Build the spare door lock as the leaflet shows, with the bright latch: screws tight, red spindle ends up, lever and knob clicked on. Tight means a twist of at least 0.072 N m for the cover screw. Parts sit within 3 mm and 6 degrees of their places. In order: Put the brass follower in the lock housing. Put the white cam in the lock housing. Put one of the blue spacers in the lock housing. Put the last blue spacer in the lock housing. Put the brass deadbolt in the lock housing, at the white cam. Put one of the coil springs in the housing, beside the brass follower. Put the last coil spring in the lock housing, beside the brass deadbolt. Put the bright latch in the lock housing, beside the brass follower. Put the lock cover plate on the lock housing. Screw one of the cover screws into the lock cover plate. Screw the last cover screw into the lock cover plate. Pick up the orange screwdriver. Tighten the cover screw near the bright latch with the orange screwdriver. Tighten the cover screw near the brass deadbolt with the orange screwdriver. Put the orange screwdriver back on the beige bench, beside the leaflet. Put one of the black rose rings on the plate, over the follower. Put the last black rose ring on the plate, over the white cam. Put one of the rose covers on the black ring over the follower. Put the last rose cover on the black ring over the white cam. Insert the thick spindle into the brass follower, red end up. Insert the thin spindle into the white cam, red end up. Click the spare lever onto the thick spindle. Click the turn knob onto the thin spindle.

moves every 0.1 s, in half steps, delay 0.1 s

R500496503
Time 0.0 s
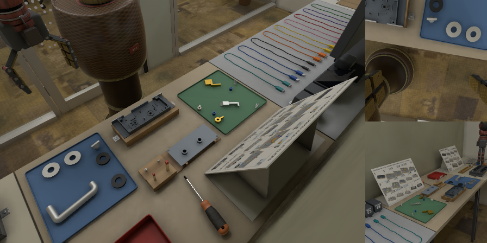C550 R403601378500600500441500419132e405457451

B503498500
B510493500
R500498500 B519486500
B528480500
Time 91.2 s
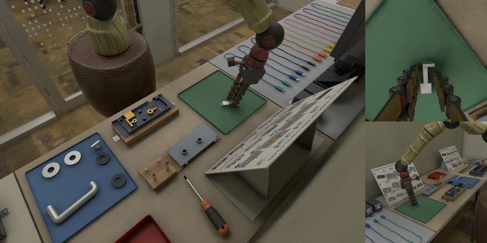C550 R549655408478598499503499400026e490520442

hold
hold
hold
hold
hold
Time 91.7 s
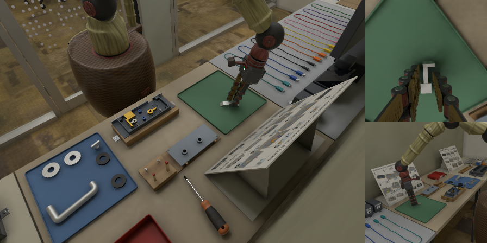C550 R549655408478598499503499400014e490520442

hold
hold
hold
hold
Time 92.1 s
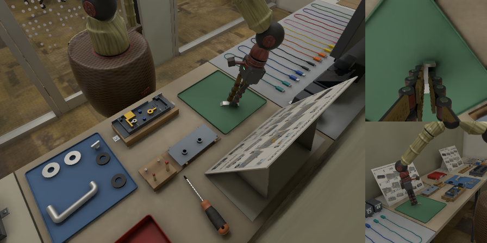C550 R549655408478598499503499400007e490520442

hold
hold
hold
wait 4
R494470500
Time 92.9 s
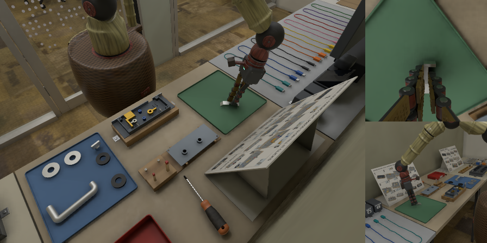C550 R549655408478598499503499400006e490520442

R487446499500504500500
R449442494500516500500
R406456490500528500500
R380470485501534499500
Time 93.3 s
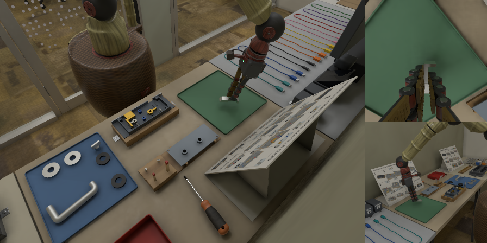C550 R542646408478598500495499400006e481511443

R376476484501536501500
R378484486500538503500
R379484487500538503500
R378484486500538503500
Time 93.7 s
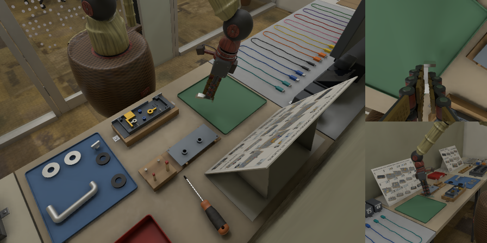C550 R517642404480598506469500405006e464501442

R375482486500538503500
R376484484500536503500
R380486485500536503500
R388490487500534503500
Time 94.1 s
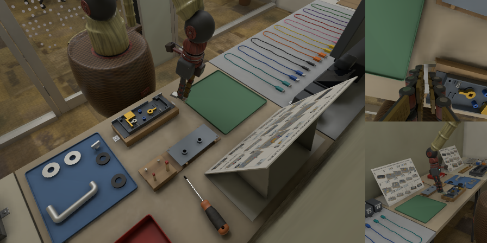C550 R491639401483598512444500417006e449495443

R399498489500530503500
R429510492500522503500
R459518495500512503500
R483516498
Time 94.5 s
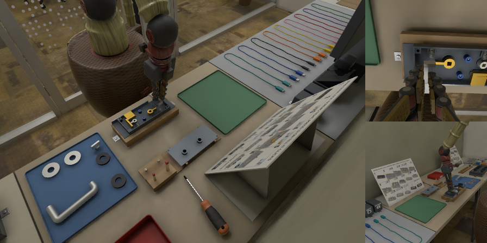C550 R473640399485598516429500429006e442494442

R494508500499502501500
hold
R499498501
hold
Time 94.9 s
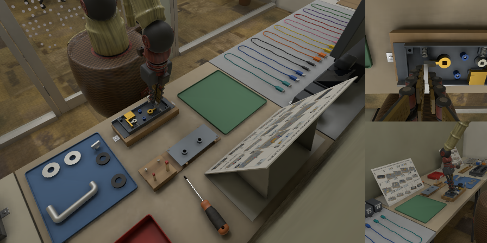C550 R472643399484598515428499431006e442494441

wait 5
R499498501
hold
hold
R499496501
R499496501499500501500
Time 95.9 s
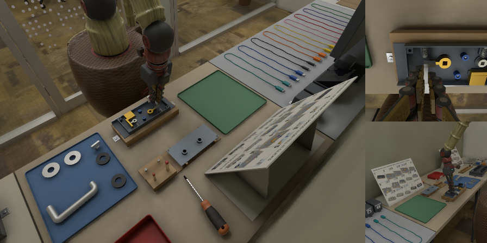C550 R472643399484598515428499430006e442494441

R500498503492500509500
R503498506485500516500
R504500504485500516500
R503502503489500512500
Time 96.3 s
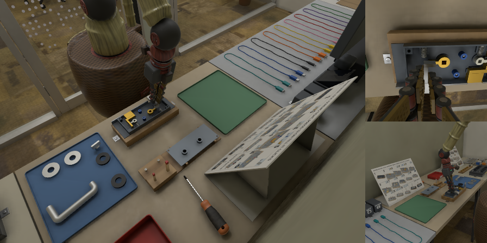C550 R473643399476597507429487431006e445495443

R500502500
R499500501
hold
R500498503
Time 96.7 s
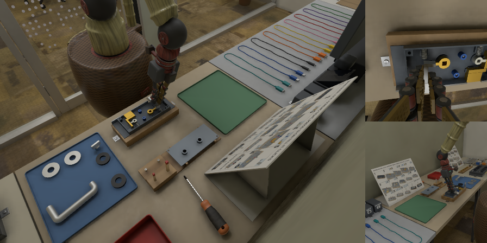C550 R473644399473596505429484431006e446495443

R499498501505500494500
R496500499511500488500
R494500497515500484500
R494502497513500482500
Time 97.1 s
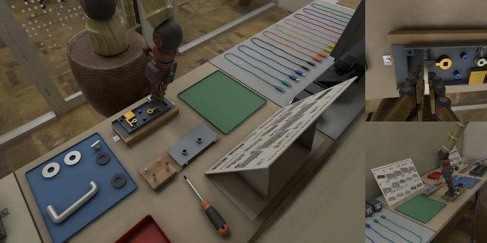C550 R472644399480597512429494430006e444495441

hold
R496500502503500497500
R499502504
R500506503
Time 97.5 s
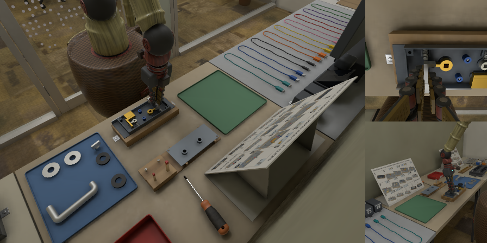C550 R472645399484598516428500430006e443496439

R499504501
R500502500
hold
hold
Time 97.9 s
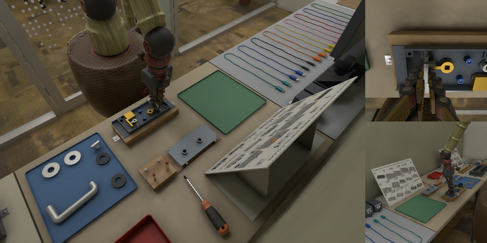C550 R472647399484598516429500430006e444496439

R497498500
R496498499
hold
hold
R497502500
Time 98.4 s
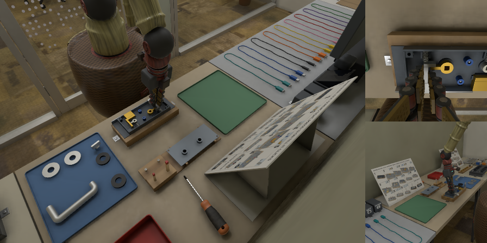C550 R472647399485598516428500430006e444496438

R499504501
R499504501
hold
hold
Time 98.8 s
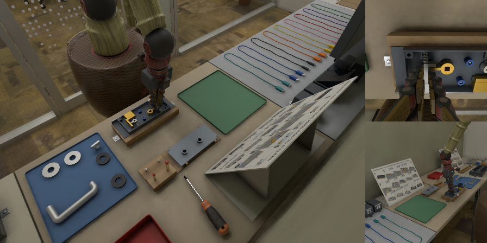C550 R472648399484598516428500430006e444497438

R499502501500500500510
R499502501500500500506
hold
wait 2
R499500501
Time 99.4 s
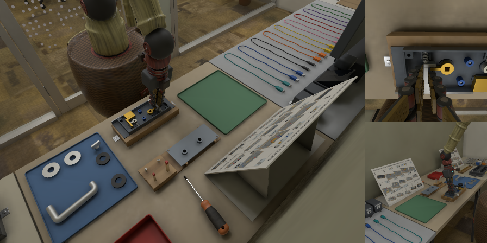C550 R472648399484598516428500430012e444497438

hold
hold
R499472501
R505446494499500499522
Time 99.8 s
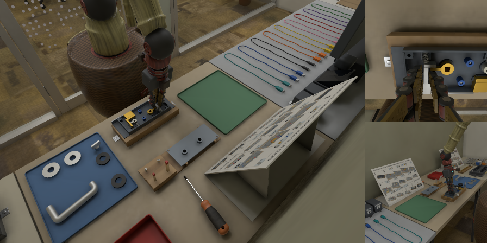C550 R472646399484597516428500430012e444496439

R537448463494502495500
R571472432491502492500
R594494412491502492500
R598504408490504491500
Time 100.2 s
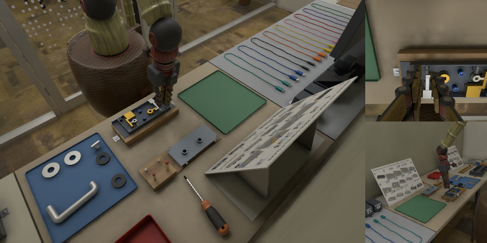C550 R485639386489599511428499431021e447497436

R594508409490504488500
R591506412488504486500
R584512420487504488500
R576518429488502489500
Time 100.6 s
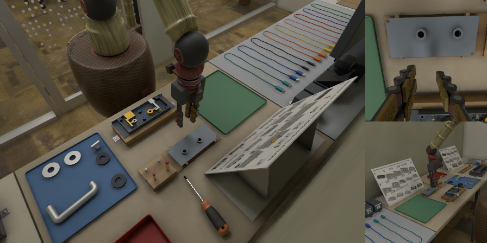C550 R505642368496600504426500433034e456504426

R553526451491502492500
R530530470494502495500
R509520490496500496500
hold
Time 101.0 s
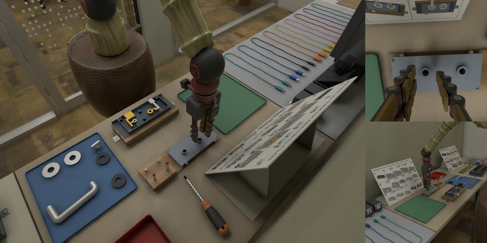C550 R513648360500600500425500434034e461510421

hold
hold
hold
R499510501
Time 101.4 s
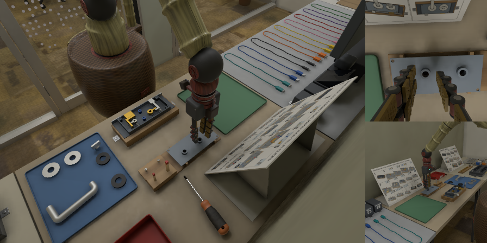C550 R513647360500600499425500434034e461510422

R496522504
R496526504
R497520503
hold
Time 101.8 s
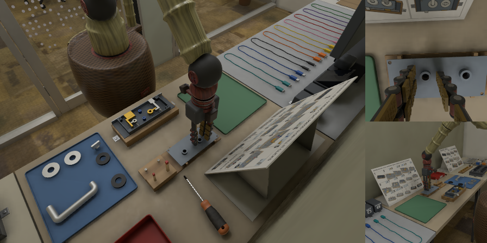C550 R513653361500600500425500434034e462512420

hold
R499496501
R499498501500500500475
hold
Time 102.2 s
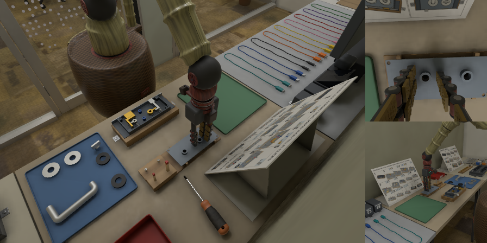C550 R512653361500600500425500434034e462512420

hold
hold
hold
hold
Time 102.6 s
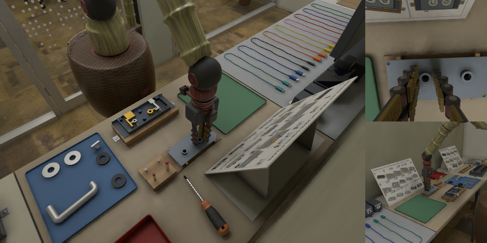C550 R513653361500600500425500434018e462512420

hold
hold
hold
hold
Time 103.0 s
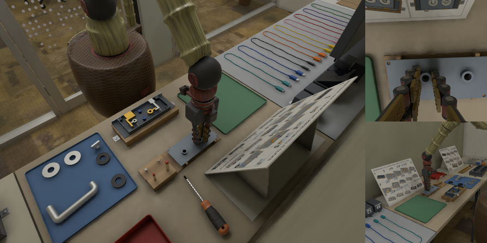C550 R513653361500600500425500434018e462512420

hold
hold
R497470503
R489446509
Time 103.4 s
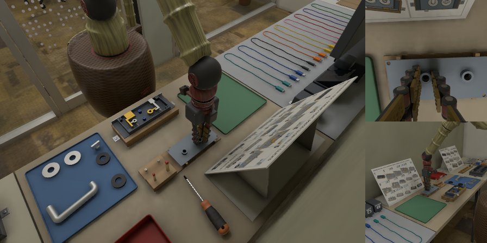C550 R512652361500600500425500434017e462511420

R456438530
R417452555
R397466568
R396476570
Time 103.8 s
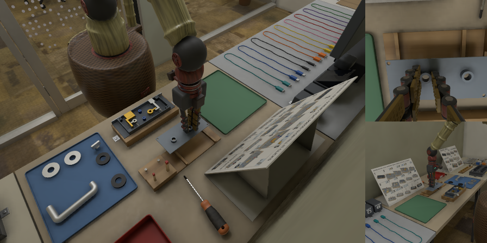C550 R498642370502600499425500434017e450500431

R396482570
R398484570
R402488565e452470546
R413496559e461478537
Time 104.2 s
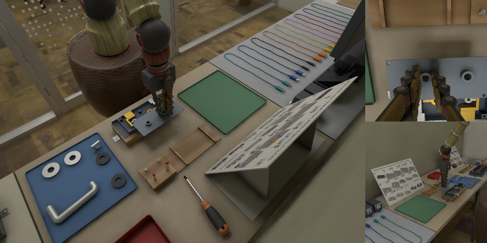C550 R476640385501600499425501434017e437492443

R438508541e478492518
R463518526e494504500
R483516509e504506493
R494508503e505506491
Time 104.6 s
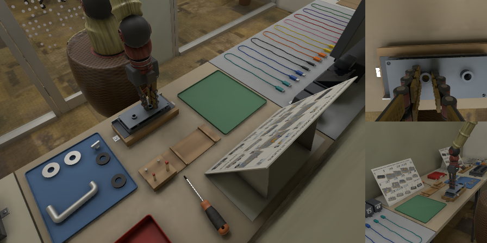C550 R467643391501600500425500434017e434491446

Re504502496
hold
hold
hold
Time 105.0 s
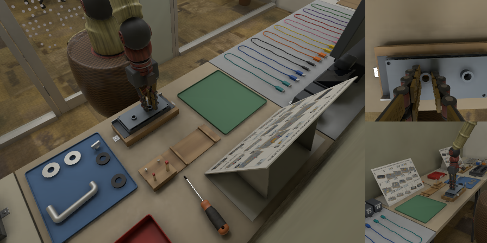C550 R467644391500600500425500434017e434491445

hold
R499502499496500499500
R497508500493500499500
R496506504
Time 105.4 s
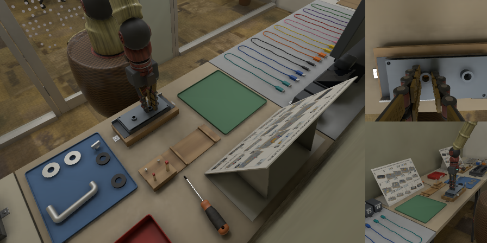C550 R467645390501600497425499434017e434492446

R497500506
hold
R497498503501500501500
R499500501504500501500
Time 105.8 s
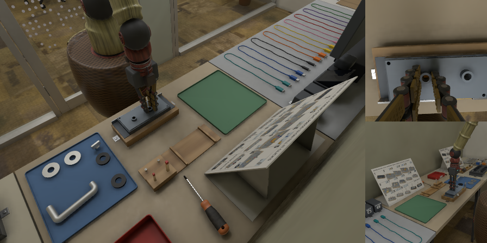C550 R467645391501600497425499434017e434492445

hold
R500498500501500501500
R499498501
hold
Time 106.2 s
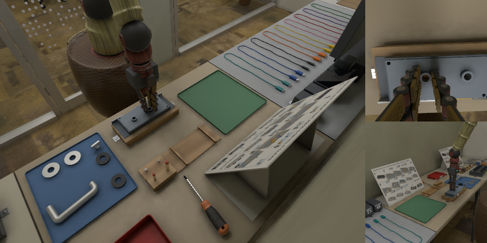C550 R467646391500600499425500434017e435492444

hold
R499500501500500500510
R499500501500500500505
hold
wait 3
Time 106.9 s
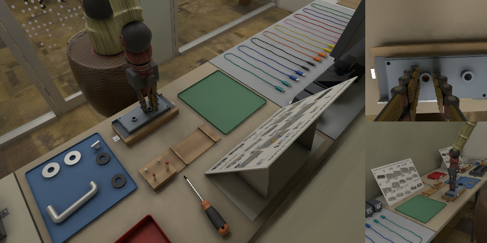C550 R467646391500600499425500434024e435493444

hold
hold
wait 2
R499472501
R500450494500498500497
